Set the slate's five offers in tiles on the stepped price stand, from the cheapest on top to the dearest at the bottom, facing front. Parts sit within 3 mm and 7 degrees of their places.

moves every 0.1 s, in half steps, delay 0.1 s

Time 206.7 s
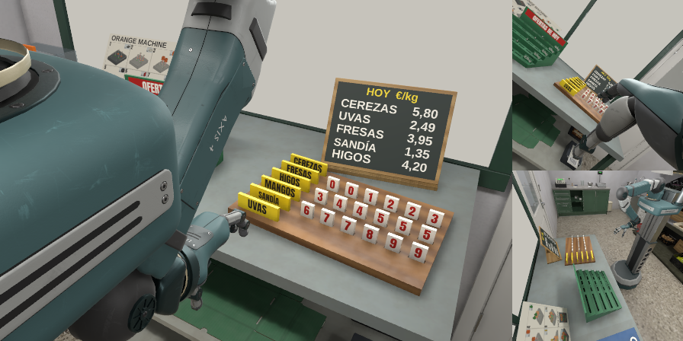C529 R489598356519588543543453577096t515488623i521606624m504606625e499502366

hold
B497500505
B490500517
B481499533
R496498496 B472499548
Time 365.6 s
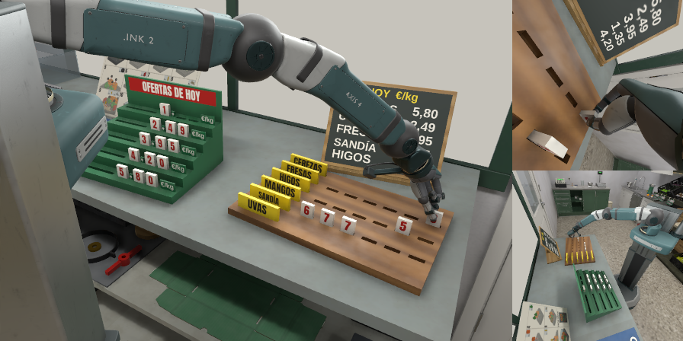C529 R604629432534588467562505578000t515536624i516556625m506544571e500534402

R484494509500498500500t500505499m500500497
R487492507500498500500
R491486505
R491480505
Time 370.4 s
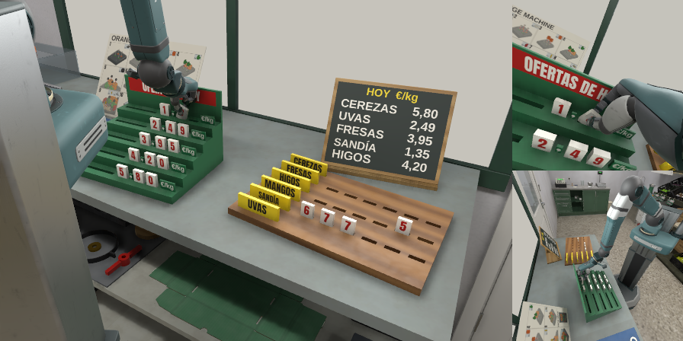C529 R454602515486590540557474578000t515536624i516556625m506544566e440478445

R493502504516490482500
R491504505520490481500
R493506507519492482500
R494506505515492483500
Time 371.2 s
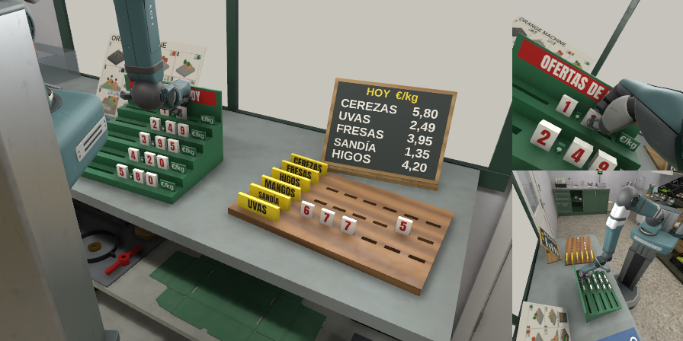C529 R452602516499584554542451576000t515536624i516557626m506544566e440486450

R500500500500500500500
hold
hold
hold
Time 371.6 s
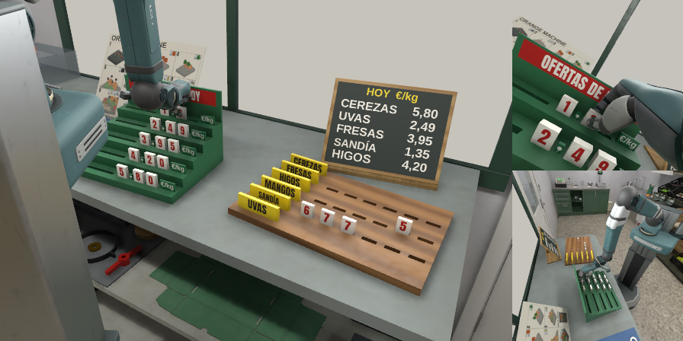C529 R452602516499584554542451577000t515536624i516557626m506544566e440486450

R500500500
hold
hold
hold
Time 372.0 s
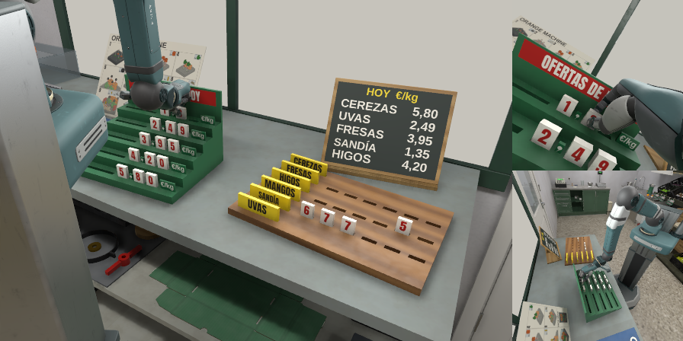C529 R452602516499584554542451577000t515536624i516557626m506544566e440486450

Rt502505499i501494498
Rt501502499i501497499
Rt500499500i500501500
Rt500498500i500503500
Rt500496500i499505500
Rt500493500i499508499m500500502
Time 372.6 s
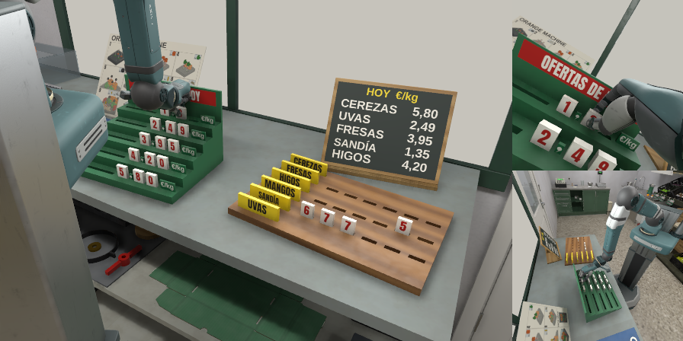C529 R452602516499584554542451576003t515534624i516559626m506544566e440486450

Ri499506500m500499505
Rt500497500i499503500
Rm500500505
R500490500t500501500i500499500m500500502
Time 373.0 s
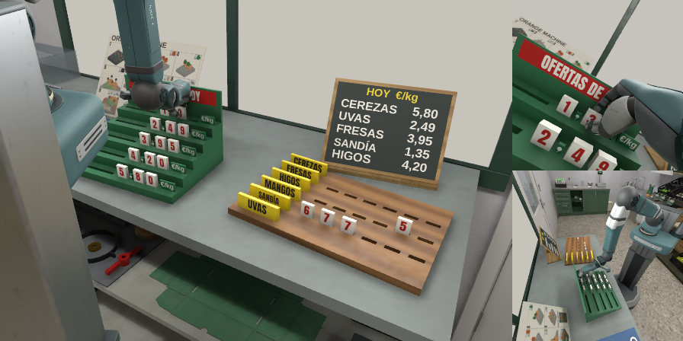C529 R452602516499584554542451576011t515528624i515566626m506543570e440486450

R500474503m500500502
R504468499m500500502
R513470490497502497500t500499500
R532478478493504496500i500501500
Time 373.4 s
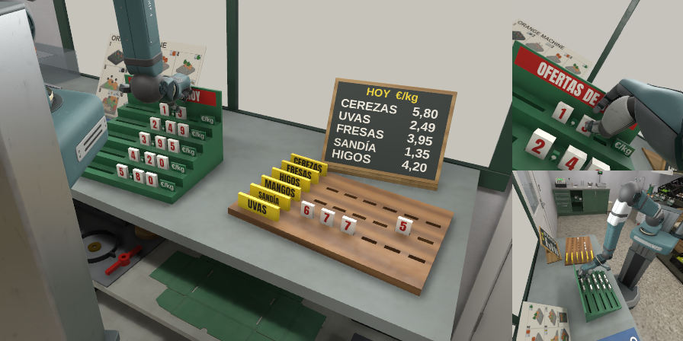C529 R452597516499584554542451576010t515529624i515565626m506543573e439482448

R552488465489508494500
R574494450482512492500
R592496440478514491500
R602500434476514489500
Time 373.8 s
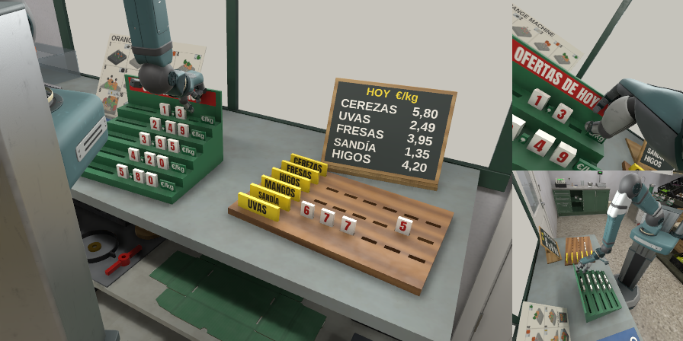C529 R465595507507589545545457578012t515528624i515566626m506543574e444476443

R605502431475514491500
R605504431475514494500
R607508429475514496500
R608508431475514496500
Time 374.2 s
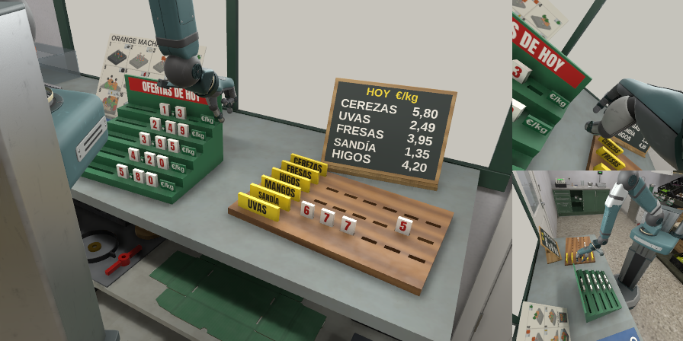C529 R487596492516595527551469580012t515528624i515566626m506543574e454470434

R610508430475514496500
R610510430475512499500
R610512430476512501500
R610512430477510502500
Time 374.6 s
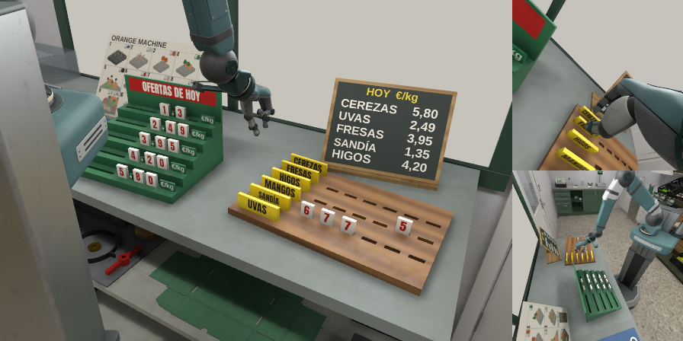C529 R510598476518598507559484579012t515528624i515566626m506543574e464469425

R610514430476510504500
R610516430477508505500
R608516428479508506500
R608516428479506506500
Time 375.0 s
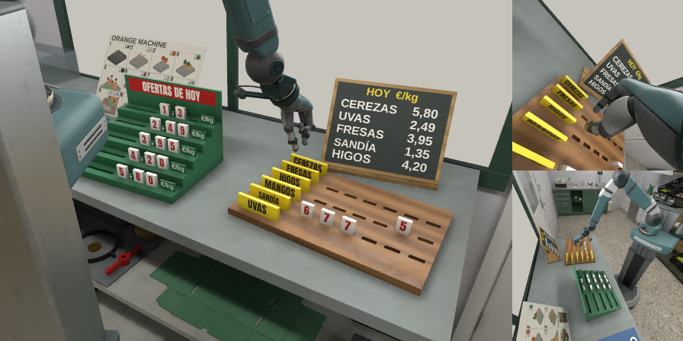C529 R533602461514598489565499576012t515528624i515566626m506543574e474472418

R608518428480504508500
R607522429481504509500
R607524429483502511500
R607526429483500511500
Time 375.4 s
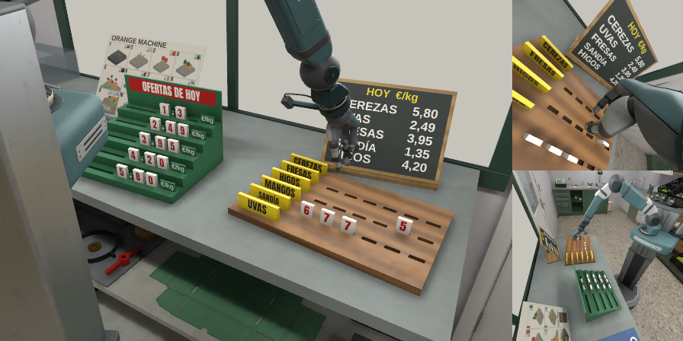C529 R556606445506596474567515573012t515528624i515566626m506543574e485480411

R607530429484500512500
R598534435487500512500
R589538440488498511500
R569538454493498507500
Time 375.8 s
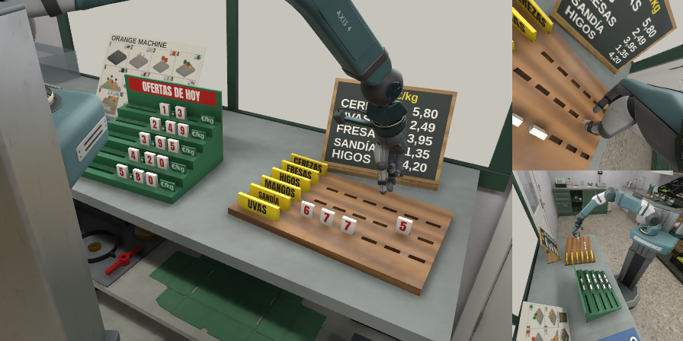C529 R579614429496592462563532570012t515528624i515566626m506543574e498504403

R545536472496498504500
R523524487
R509512495
hold
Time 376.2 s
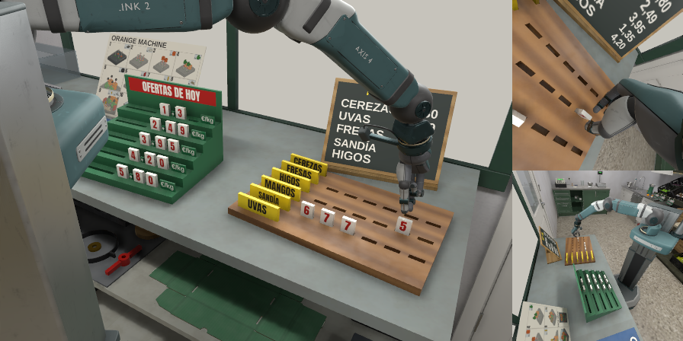C529 R585620425494591460562535570012t515528624i515566626m506543574e501516401

R500498500
hold
R500510500
R500528500500500500500
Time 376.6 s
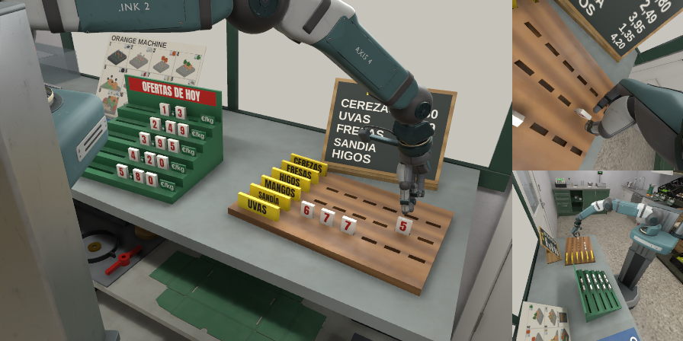C529 R585620424494591460562535570012t515528624i515566626m506543574e501516401

R500538500
R500538500
R500530500
R500520500t500502500i500498500
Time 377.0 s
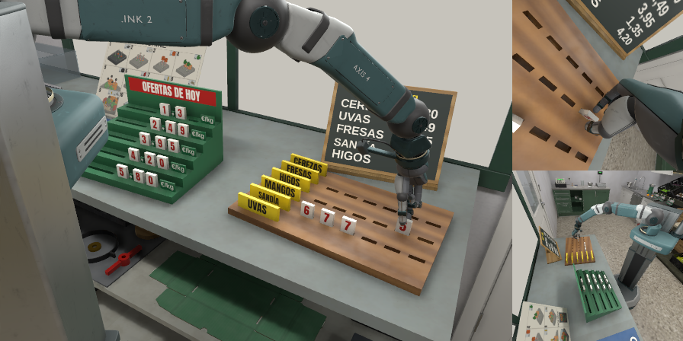C529 R586628424494591460562535570012t515528624i515566626m506543574e501523401

R500510500t500505500i500493500
Rt500505500
Rt500505500i501493500
Rt500505500i501493500
